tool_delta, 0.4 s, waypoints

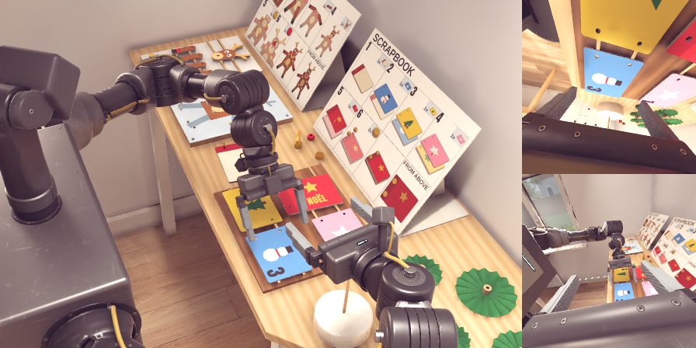R 108 759 720, -44 19 88, 89 -3 45, 110. L 44 1001 926, 24 82 -52, 92 -2 40, 110. Camera 1078, 1 68 74, 100 -1 0

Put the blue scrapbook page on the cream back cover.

R500500500500500500500 L496494504503504501500
